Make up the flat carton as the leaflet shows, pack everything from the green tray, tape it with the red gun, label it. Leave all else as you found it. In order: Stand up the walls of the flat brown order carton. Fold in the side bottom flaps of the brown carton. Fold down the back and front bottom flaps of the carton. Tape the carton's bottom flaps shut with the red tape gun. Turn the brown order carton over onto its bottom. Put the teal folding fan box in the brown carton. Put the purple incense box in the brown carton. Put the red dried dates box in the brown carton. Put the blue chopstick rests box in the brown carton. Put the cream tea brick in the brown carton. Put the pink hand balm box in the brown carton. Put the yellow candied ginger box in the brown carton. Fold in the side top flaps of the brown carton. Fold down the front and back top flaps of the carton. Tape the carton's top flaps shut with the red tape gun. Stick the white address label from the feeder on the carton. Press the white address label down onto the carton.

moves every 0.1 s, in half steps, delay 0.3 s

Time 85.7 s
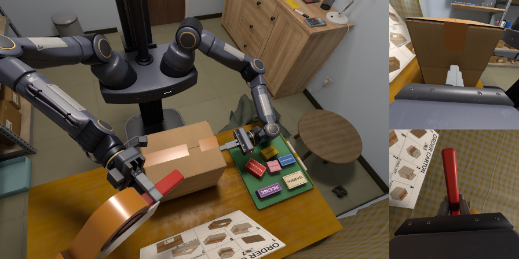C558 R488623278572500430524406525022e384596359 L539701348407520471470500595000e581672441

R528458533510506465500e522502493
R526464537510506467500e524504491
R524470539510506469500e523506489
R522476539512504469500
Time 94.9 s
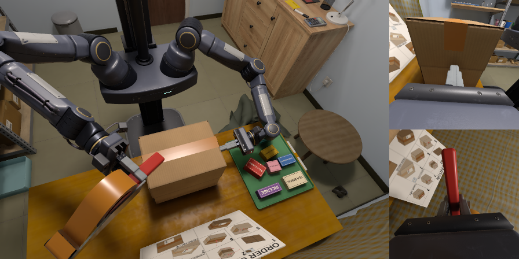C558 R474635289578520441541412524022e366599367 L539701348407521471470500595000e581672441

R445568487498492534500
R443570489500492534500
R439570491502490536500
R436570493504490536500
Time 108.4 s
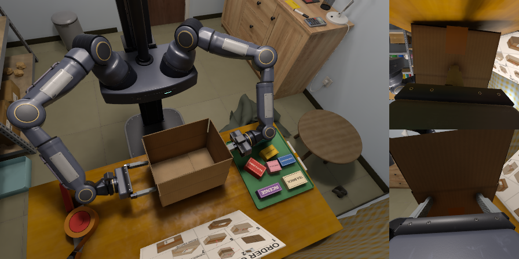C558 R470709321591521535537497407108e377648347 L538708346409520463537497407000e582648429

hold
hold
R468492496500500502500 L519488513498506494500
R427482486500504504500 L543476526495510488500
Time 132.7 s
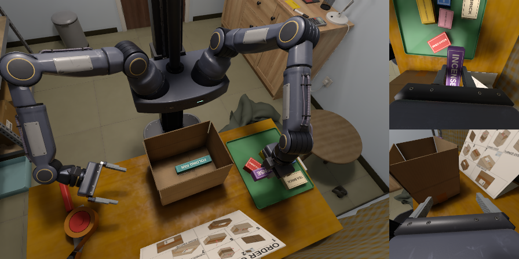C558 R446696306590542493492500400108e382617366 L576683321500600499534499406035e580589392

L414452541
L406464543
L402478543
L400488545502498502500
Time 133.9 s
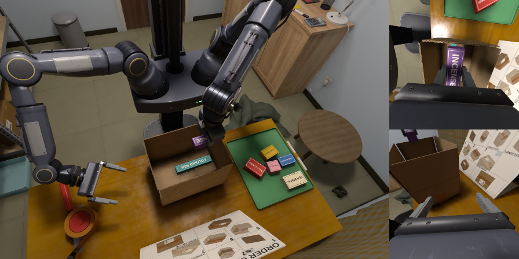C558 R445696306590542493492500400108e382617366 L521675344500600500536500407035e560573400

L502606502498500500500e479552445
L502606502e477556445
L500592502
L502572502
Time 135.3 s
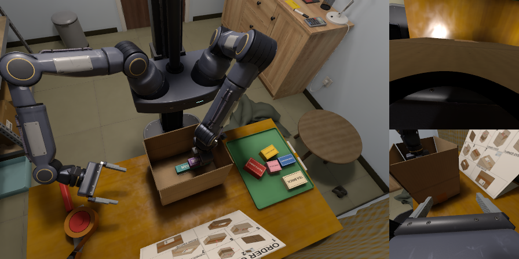C558 R445696306590542493492500400108e382617366 L521721344500600500536500407035e549596376

hold
L500492504
L500454504
L500412502e528448541
L500392502e533442550
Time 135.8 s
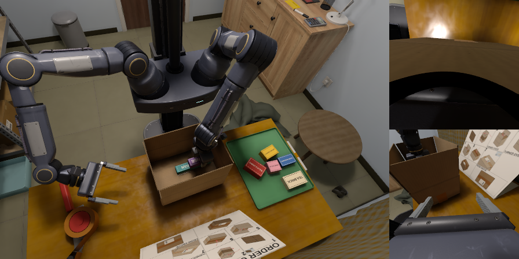C558 R445696306590542493492500400108e382617366 L521721344500600500536500407049e549596376

L502390502e529444553
L502394504e523450553
L502394502e521456553
L506392502500504500500e521462553
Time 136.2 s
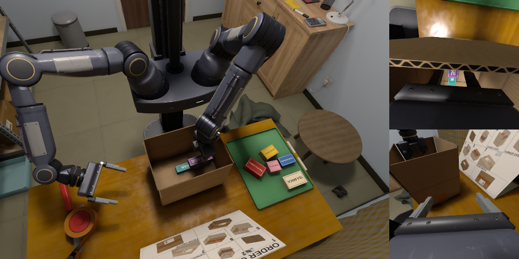C558 R446696306590542493492500400108e382616366 L520702344500600499536499407049e555584386

L512396501500510500500e523468549
L524424501500522500500
L536458498500532500500
L540482496502536500500
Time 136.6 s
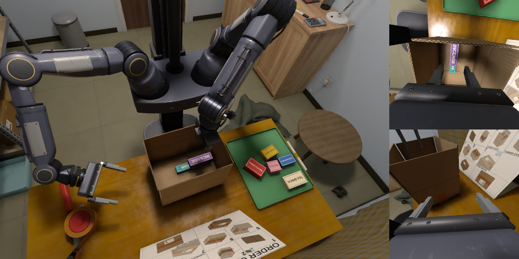C558 R445696306590542493492500400108e382617366 L521679345500600499534499406049e560575399

L540494498502536500500
L540500498500538500500
L540502498500538500500
L540502498500536500500
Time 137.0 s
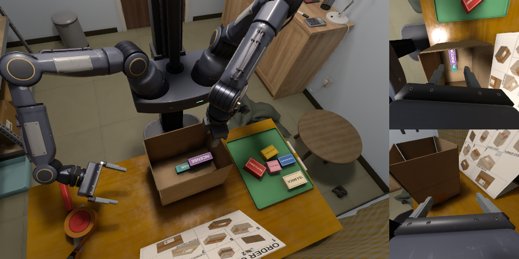C558 R446696306590542493492500400108e382617366 L529670344500600500510500401049e566574402

L538502498498536500500
L540502498498538500500
L540502498500538500500
L540502498500536500500
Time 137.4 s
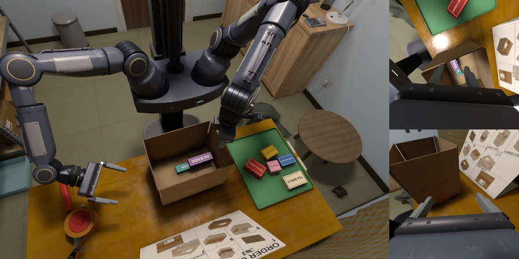C558 R446696306590542493492500400108e382617366 L537671343500600500482500402049e572575404

L540504498500536500500
L540506498500538500500e528514501
L538508498500538500500e528514501
L536510500500536500500e524514501
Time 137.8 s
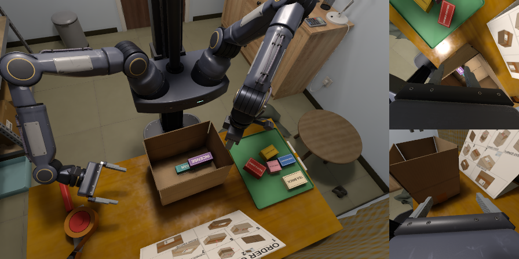C558 R446696306590542493492500400108e382617366 L546672342500600500455500411049e577577405

L534512500500536498500
L534514498500538500500
L532516498500538500500
L532520500500538500500
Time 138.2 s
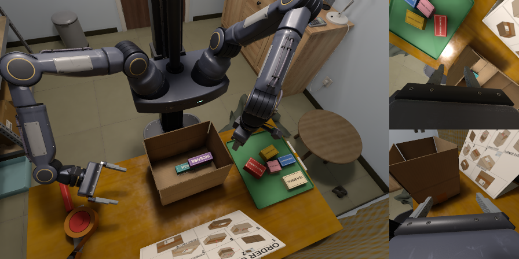C558 R446696306590542493492500400108e382617366 L554674341500600500431500427049e582580405

L528520499498536500500
L528522499498536500500
L528526499500536500500
L528528501500536500500
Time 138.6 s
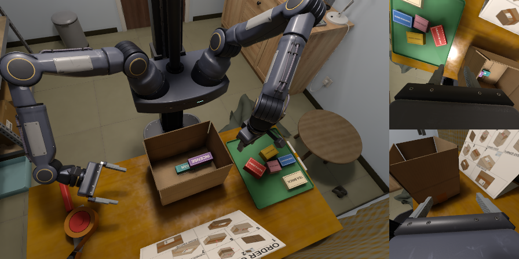C558 R446696306590542493492500400108e382617366 L560677340500600500415500447049e585582405

L526530501500538500500
L524528499500538500500
L524528499500538500500e524528493
L526528499498536500500e524528495
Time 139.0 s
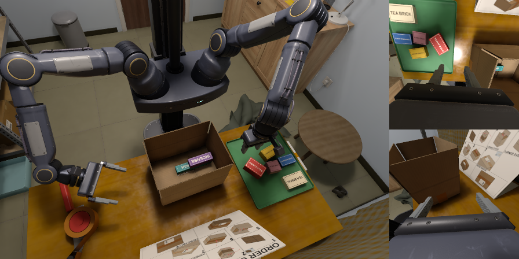C558 R446696306590542493492500400108e382617366 L566684339500600500403500476049e591587404

L526530501498536500500e522526495
L526530501500538500500
L526530501500536498500
L526528499498536498500
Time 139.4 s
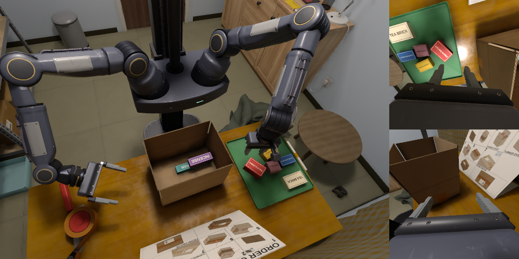C558 R446696306590542493492500400108e382617366 L572690339499600500400499504049e596593403

L526528499500536500500
L526528499500538500500
L524528501500536500500
L524526501500534500500
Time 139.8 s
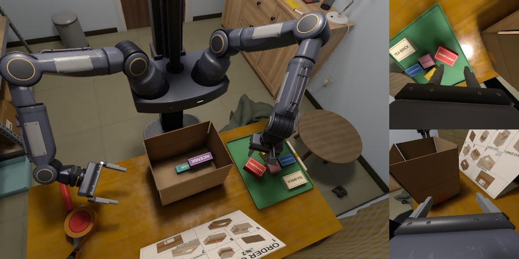C558 R446696306590542493492500400108e382617366 L577697338500600500405500532049e599598402

L520524499500530500500
L514516499498520500500
L506508502498512500500
hold
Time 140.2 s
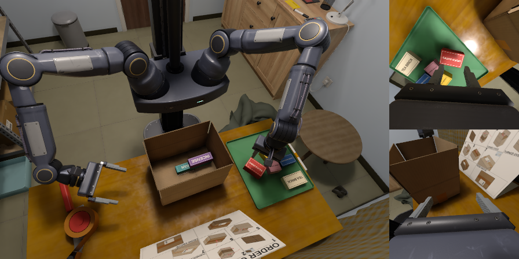C558 R446696306590542493492500400108e382617366 L582703338500600500416500554049e602602401

hold
L502498502
hold
L502502502500500500540
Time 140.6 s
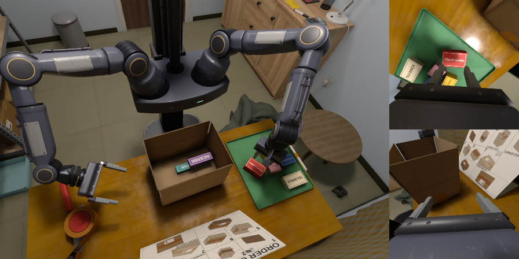C558 R446696306590542493492500400108e382617366 L584705337500600500422500563049e603604401

L500512502500500500540
L500524502500498500540e506520492
L500528502500498500540
L500530502500500500540
L498530502500500500540
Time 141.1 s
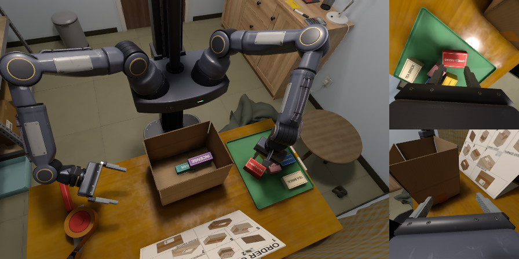C558 R446696306590542493492500400108e382617366 L584708337500600500422500562050e604606400

L498528504500500500530
L500528504
L500530502
L500530502
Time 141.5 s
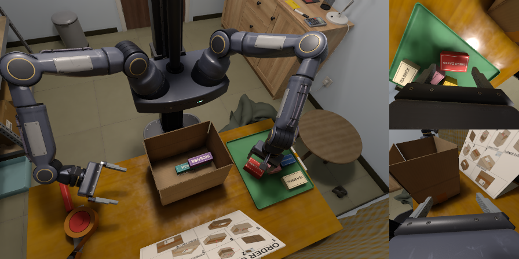C558 R446696306590542493492500400108e382617366 L584715337500600500421500562095e604610398

L500532502
L500540502
L500540502
L500526502
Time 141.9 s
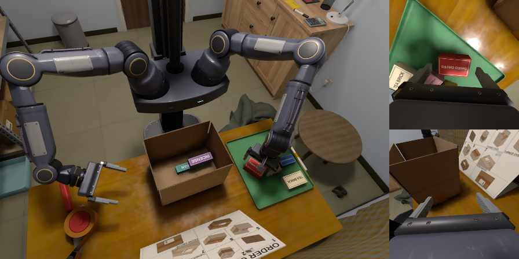C558 R446696306590542493492500400108e382617366 L583722338500600500422500562109e604614395

hold
hold
hold
L500498502500500500497
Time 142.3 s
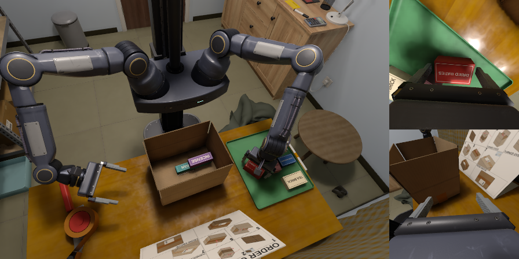C558 R446696306590542493492500400108e382617366 L583728338500600500422500562109e604618393

hold
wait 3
L502498502498500500497
hold
L500500504500500500497
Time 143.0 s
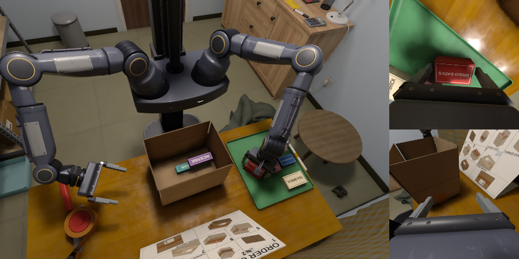C558 R446696306590542493492500400108e382617366 L583728338500600500422500562106e604618393

hold
L500500502500500500497
hold
L500498502500500500497
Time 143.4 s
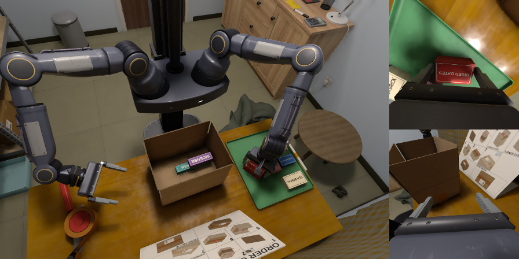C558 R446696306590542493492500400108e382617366 L584728338500600500422500562100e604618394

L500498502
L500498502500500500497
hold
L500498502500500500497
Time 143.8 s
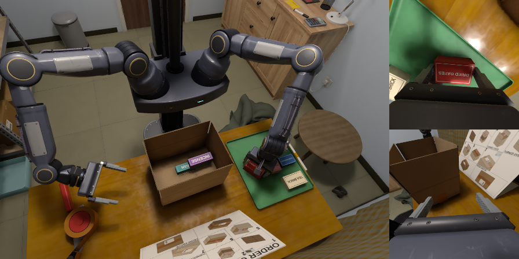C558 R446696306590542493492500400108e382617366 L583728338500600500421500562094e604618394

hold
L500500502500500500497
hold
L502500502500500500497
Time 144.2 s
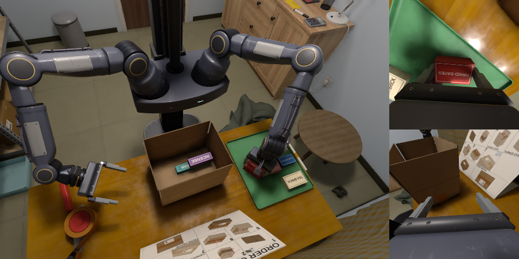C558 R446696306590542493492500400108e382617366 L583728338500600500422500562088e604618393

hold
L500498502498500500497
hold
L500498502500500500497
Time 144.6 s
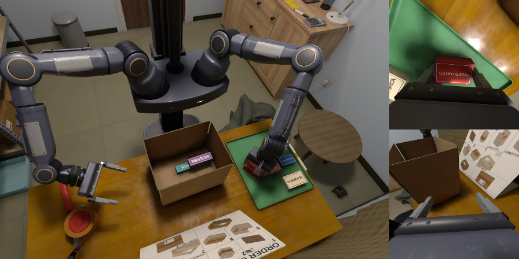C558 R446696306590542493492500400108e382617366 L583728338500600500422500562084e604618393

L500474502e505492510
L500432502500500500497
L494402502
L484392499500504500500
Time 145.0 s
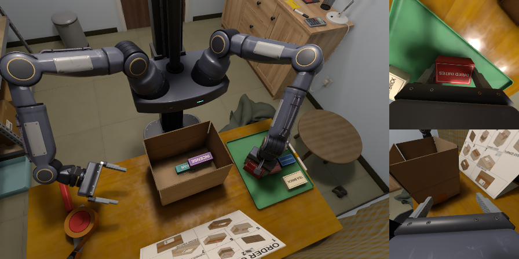C558 R446696306590542493492500400108e382617366 L583727338500600500422500562083e604617394

L470396500500508500497
L458402498500510500500e483454517
L450410499500512500500
L448408499500514502500
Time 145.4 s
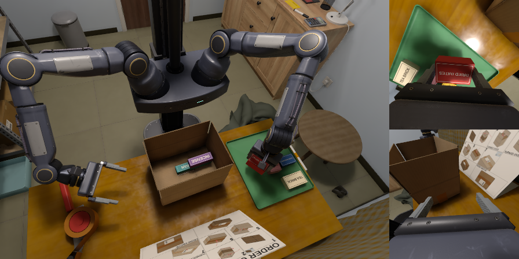C558 R446696306590542493492500400108e382617366 L581706337500600500423501563083e602603400

L446412497500514502500
L442414497500512500500
L434420497500512500500
L426432496500514500500
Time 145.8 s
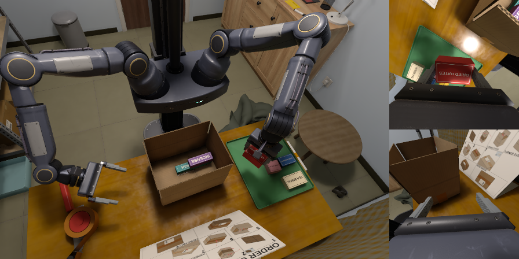C558 R446696306590542493492500400108e382617366 L571688337500600500428500570083e598596403

L414448494500516500500e467490474
L406466495500514500500e464500464
L398478495500514500500
L396488495500514500500
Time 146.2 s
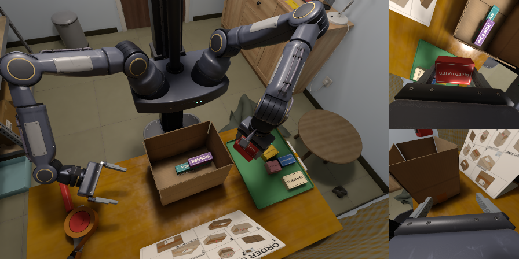C558 R446696306590542493492500400108e382617366 L554670335500600499437501578083e589588401

L396494495500512500500
L396496493500512502500
L400496495500514502500e443516453
L398494495500514500500e438518455
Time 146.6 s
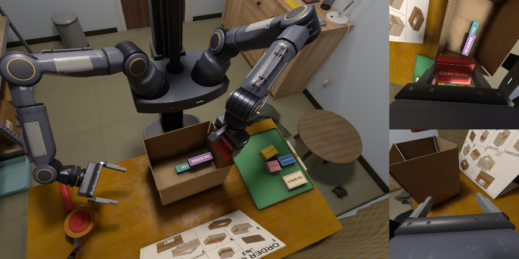C558 R445696306590542493492500400108e382617366 L534666334500600500445500583083e582589394

L400494493498512500500e430516460
L396494495498512500500e426518462
L400506495500512500500e424524464
L408524495500512502500
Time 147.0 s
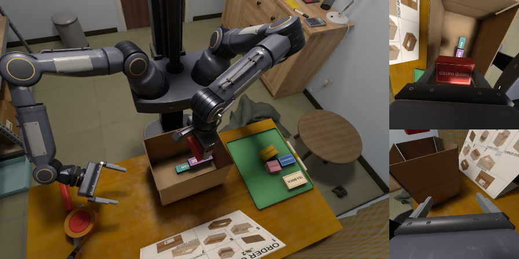C558 R446696306590542493492500400108e382617366 L508665332500600500454500589083e564592382

L430552496498510502500
L462578500
L486598503500502500500
L500604502e493550474
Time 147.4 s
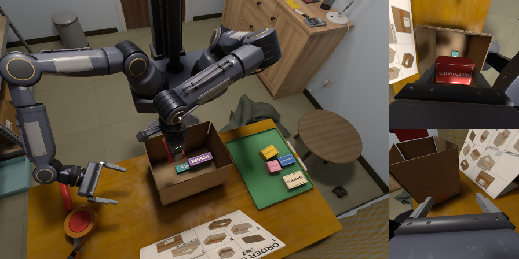C558 R445696306590542493492500400108e382616366 L486669330500600500463500593083e549598374

L502602502e497554476
L502600502e493552478
L502604502e489554479
L502600502e487556481
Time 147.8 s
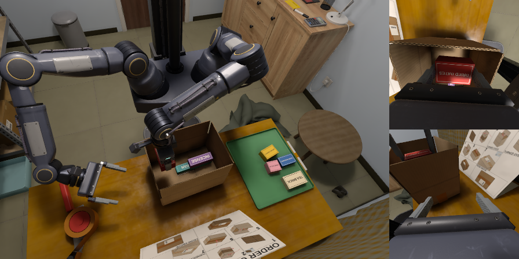C558 R446696306590542493492500400108e382616366 L483688330501600500464500593083e546606370

L502592504e487554485
L500578504e489548489
L500556502
L502542502
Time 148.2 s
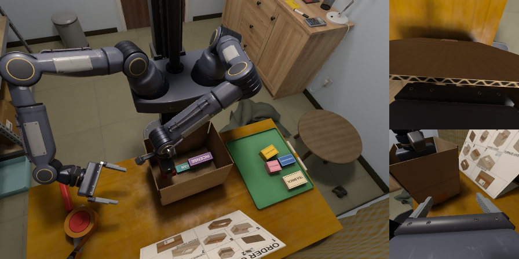C558 R445696306590542493492500400108e382617366 L483714330500600500464500593083e543621365

L502526500
hold
hold
hold
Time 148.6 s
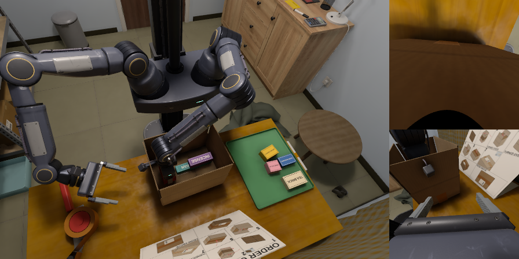C558 R445696306590542493492500400108e382616366 L483726330500600500464500593083e541627363

L500498504500500500515
hold
hold
hold
hold
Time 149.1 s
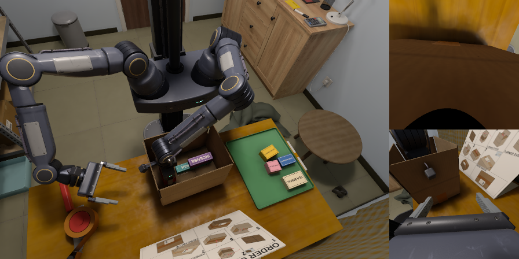C558 R445696306590542493492500400108e382616366 L483727330500600500464500593083e541627363

hold
L502490502
L502452502
L500410502
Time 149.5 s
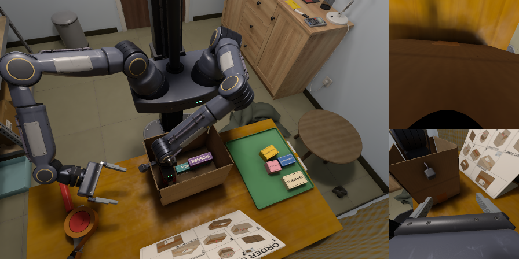C558 R445696306590542493492500400108e382616366 L483727330500600500464500593098e541627363

L500390502
L502386502e519442519
L502388502e517448519
L502390502e511450521
